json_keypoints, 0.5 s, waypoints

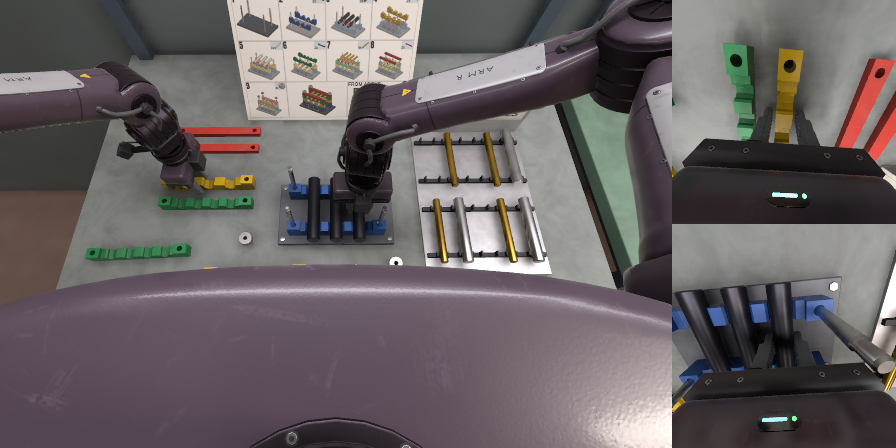R 407 -50 30, 1 0 -100, 1 -100 0, 27. L 482 325 8, 0 -1 -100, 100 1 0, 32. Base. Head 0 68. Camera 115 2 664, 37 0 -93, 0 -100 0
{"right": {"points": [405.9, -49.7, 149.7, 406.9, -26.0, 29.7, 407.2, -73.4, 29.7]}, "left": {"points": [482.4, 326.1, 127.7, 507.9, 325.6, 7.6, 456.1, 325.2, 7.8]}, "base": [0.0, 0.0, 0.000], "head": [-0.001, 1.185]}

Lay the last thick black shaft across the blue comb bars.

{"right": {"points": [406.1, -49.8, 148.7, 407.1, -20.6, 28.7, 407.5, -79.0, 28.7]}, "left": {"points": [481.3, 326.1, 127.7, 491.9, 325.4, 7.7, 471.9, 325.2, 7.7]}, "base": [0.2, -0.1, 0.000]}
